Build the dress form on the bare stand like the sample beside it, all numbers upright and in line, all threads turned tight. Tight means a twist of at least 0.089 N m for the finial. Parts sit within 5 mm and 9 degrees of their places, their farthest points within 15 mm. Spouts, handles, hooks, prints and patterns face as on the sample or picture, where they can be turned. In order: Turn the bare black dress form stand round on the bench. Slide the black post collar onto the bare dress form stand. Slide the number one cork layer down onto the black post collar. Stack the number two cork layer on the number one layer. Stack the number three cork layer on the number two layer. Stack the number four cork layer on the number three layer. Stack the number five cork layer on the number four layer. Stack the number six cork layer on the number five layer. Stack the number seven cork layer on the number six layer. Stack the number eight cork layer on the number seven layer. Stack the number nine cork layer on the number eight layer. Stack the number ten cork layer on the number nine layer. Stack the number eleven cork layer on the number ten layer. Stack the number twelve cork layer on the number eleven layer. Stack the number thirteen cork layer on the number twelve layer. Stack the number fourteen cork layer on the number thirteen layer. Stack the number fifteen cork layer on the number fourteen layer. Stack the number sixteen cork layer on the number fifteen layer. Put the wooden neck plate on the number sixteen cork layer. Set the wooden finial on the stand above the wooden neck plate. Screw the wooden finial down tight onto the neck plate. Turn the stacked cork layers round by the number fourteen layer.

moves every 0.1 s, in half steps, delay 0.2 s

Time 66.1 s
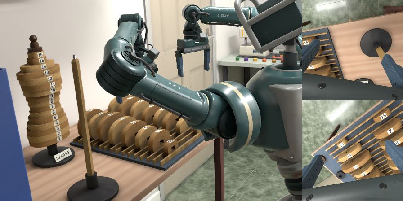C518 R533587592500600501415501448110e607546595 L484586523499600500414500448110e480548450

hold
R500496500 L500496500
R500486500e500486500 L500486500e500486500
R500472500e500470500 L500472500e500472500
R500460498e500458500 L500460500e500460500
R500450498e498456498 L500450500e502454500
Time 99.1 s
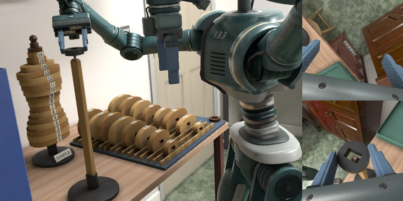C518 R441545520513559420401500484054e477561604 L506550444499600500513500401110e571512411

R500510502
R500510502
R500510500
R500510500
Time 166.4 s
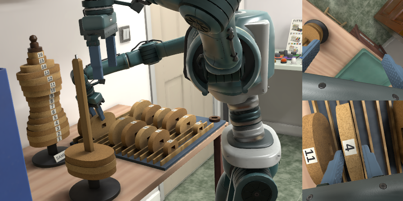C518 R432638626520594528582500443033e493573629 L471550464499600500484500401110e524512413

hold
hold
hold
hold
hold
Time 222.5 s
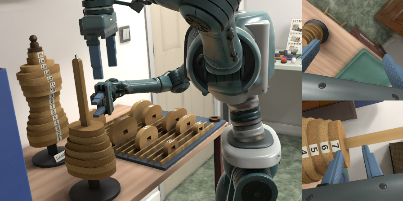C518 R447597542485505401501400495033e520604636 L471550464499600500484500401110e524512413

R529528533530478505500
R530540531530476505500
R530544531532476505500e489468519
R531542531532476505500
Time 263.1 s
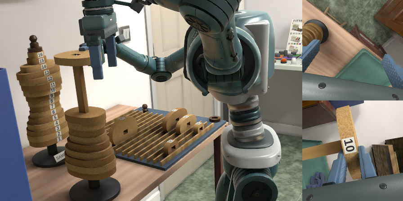C518 R444550533481500402500400500021e502591630 L471550464499600500484500401110e524512413

R502548498
R502568498502500500500
R502584500
R502588498
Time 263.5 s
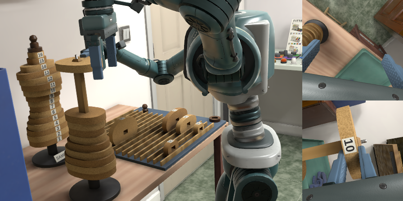C518 R444559533481500402500400500021e506596629 L471550464499600500484500401110e524512413

R504584499
R504574499500498500500
R504560499
R504546499e515514496
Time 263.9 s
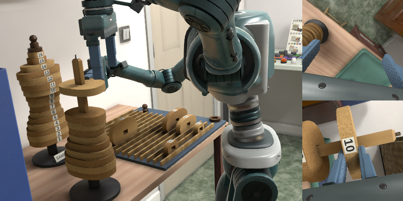C518 R444576533480500402500400500021e512605627 L471550464499600500484500401110e524512413

R504528499
R504516499
R504506499
R504502499
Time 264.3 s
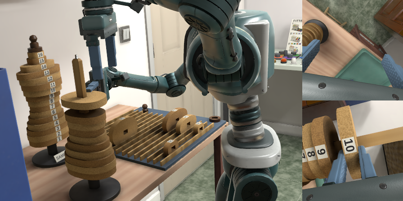C518 R444583533480500402500400500021e515607626 L471550464499600500484500401110e524512413

hold
hold
R500500500500500500500
hold
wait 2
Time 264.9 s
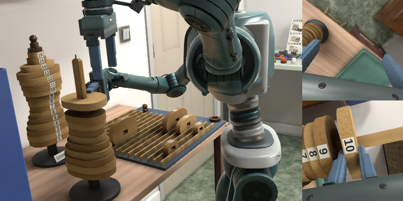C518 R444584533480500402500400500021e515608626 L471550464499600500484500401110e524512413

R500498500500500500512
hold
hold
hold
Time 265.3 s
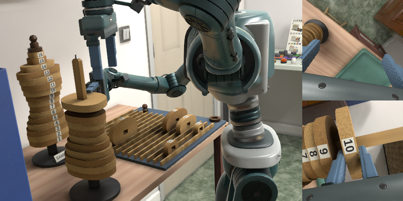C518 R444584533480500402500400500033e515608626 L471550464499600500484500401110e524512413

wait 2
R503500505500498500500
R506500511
R509500522
R509498532
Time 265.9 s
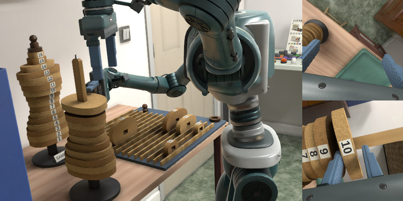C518 R444584535481500402500400500033e515608627 L471550464499600500484500401110e524512413

R509492544502498500500
R510488554506496501500
R509492560510492504500
R504498561515490506500
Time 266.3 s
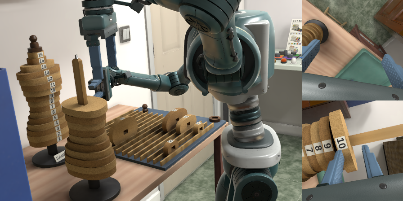C518 R446582544483503402501400497033e518606632 L471550464499600500484500401110e524512413

R498510564521486509500
R494522566525484510500
R489538569529480511500
R487548571531480511500
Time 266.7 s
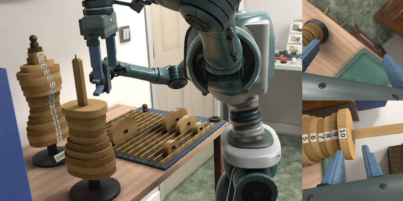C518 R446585556490515402507401485033e518600637 L471550464499600500484500401110e524512413

R485554570531478511500
R485554570531480511500
R483546570533480511500
R483542568533480511500
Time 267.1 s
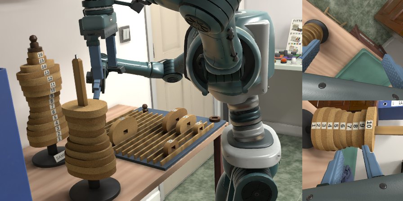C518 R442596572503538407521409464033e513594639 L471550464499600500484500401110e524512413

R482532564533480511500
R482528562533480511500
R480522562532482513500
R480522562532482513500
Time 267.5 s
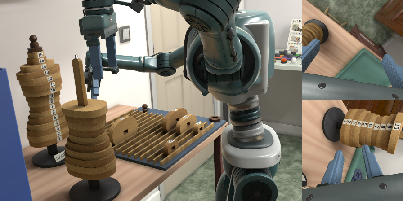C518 R438603586512559420535422448033e506586638 L471550464499600500484500401110e524512413

R480520562532482513500
R480520564532480513500e475458494
R479520566532482513500e476458496
R481518570533482511500
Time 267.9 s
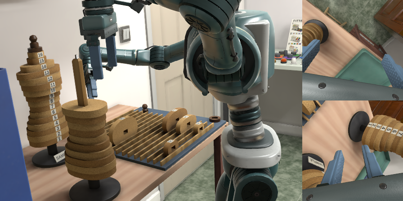C518 R434607597514574435548437439033e501578637 L471550464499600500484500401110e524512413

R480518574532482513500
R482518576532482513500
R482518578532482513500
R482518578532482513500
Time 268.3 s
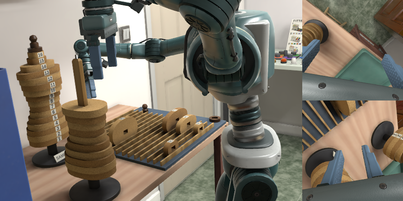C518 R429611614513590458563460433033e497571636 L471550464499600500484500401110e524512413

R480520578532482513500
R480524574532482513500
R484530564532482513500
R488536553530482513500
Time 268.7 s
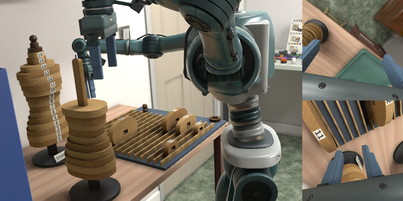C518 R425616630508598481574482436033e496567635 L471550464499600500484500401110e524512413

R490540537525486510500
R492538523519488507500
R496532512514492504500
R499522506510496504500
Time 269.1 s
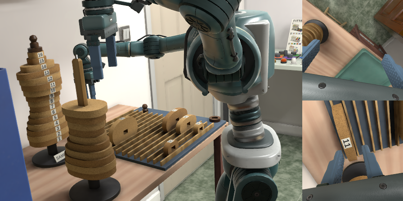C518 R423623636502600497581496441033e497570636 L471550464499600500484500401110e524512413

hold
R500504500
hold
hold
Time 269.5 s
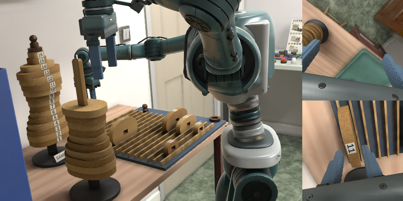C518 R422626637501600501582500442033e498571636 L471550464499600500484500401110e524512413

R500504500
R500512500
R498524502498500502500
R496532501
R498536500
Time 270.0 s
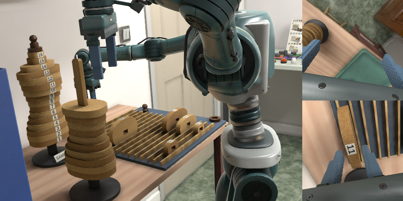C518 R422628637500600501582500442033e498572636 L471550464499600500484500401110e524512413

R500536500
R500530500
R500518500
R500508500
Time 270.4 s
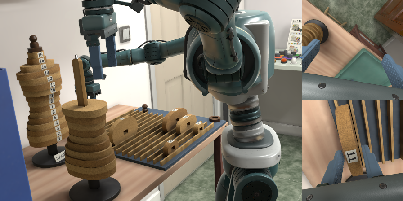C518 R422635637500600500582500442033e497575634 L471550464499600500484500401110e524512413

hold
hold
R500500500500498500467
hold
R500500500500500500500
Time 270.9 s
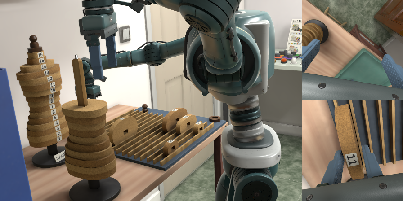C518 R422636637500600500582500442033e497575634 L471550464499600500484500401110e524512413

hold
hold
hold
R500498500
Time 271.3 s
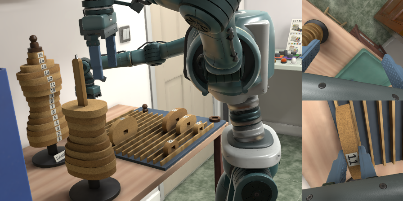C518 R422636637500600500582500443021e497575634 L471550464499600500484500401110e524512413

R500492498498502500500
R500480498496504499500
R503460494492506499500e500476512
R506444489486510498500e500472514
R512428476481514495500
R516424464478518497500
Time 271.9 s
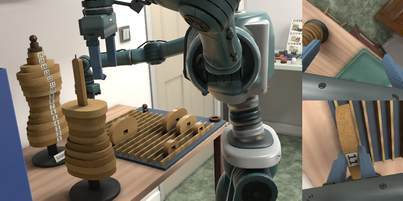C518 R422629636500600495580497439021e498572636 L471550464499600500484500401110e524512413

R524426449478524497500
R532434436476528496500
R539442423474528496500
R541446417474530496500
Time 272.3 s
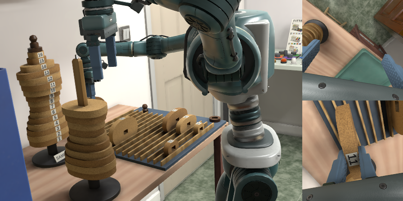C518 R426616628501598481571486431021e502570642 L471550464499600500484500401110e524512413

R542446415474530496500
R539444417472530496500
R531438420472528498500e522504518
R522430425470526497500e516500513
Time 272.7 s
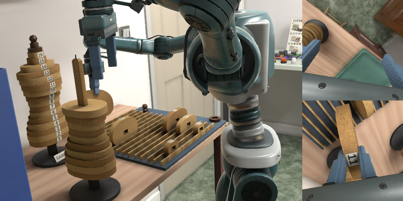C518 R436603610497592462552469421021e509573647 L471550464499600500484500401110e524512413

R511420429468526499500e509498507
R505416432467524501500e503494505
R498410435467524501500
R494404438467522501500
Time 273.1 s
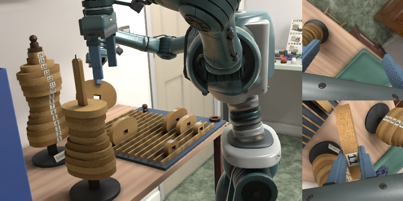C518 R440589597491583446538453421021e511572649 L471550464499600500484500401110e524512413

R493404440467522501500
R493404440467522503500
R493402440467522503500
R493402440467522503500
